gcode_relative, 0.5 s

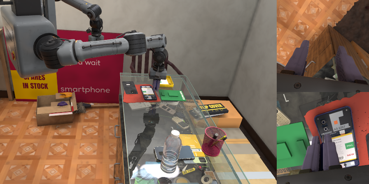R 597 -282 1020, 0 0 -100, -86 51 0, 9. L 475 252 1062, 0 -1 -100, 100 0 0, 50. Base. Camera -258 -1244 1723, 52 69 -50, 82 -56 9

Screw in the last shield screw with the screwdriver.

T1 G91 G1 X-1.3 Y3.3 Z0.0 A0.0 B-0.4 C-62.0 S0.0
